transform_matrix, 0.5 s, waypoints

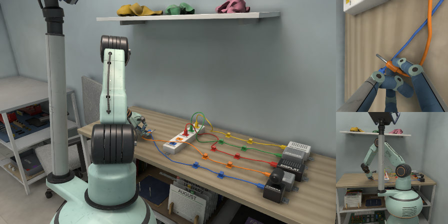R 425 293 33, 56 -32 -76, -66 39 -65, 20, tips 0 29 103, 13 2 150, -12 3 151. Base. Camera -431 -518 622, 73 57 -37, 60 -80 -3
matrix: -0.506 -0.657 0.559 0.425 -0.862 0.389 -0.324 0.293 -0.004 -0.646 -0.763 0.033; gripper: 0.020; thumb: 0.000 0.029 0.103; index: 0.013 0.002 0.150; middle: -0.012 0.003 0.151
base: 0.000 0.000 0.000

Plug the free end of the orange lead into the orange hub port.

matrix: -0.417 -0.764 0.492 0.427 -0.901 0.278 -0.333 0.277 0.118 -0.582 -0.804 0.097; gripper: 0.005; index: -0.004 -0.001 0.143; middle: 0.005 0.001 0.144
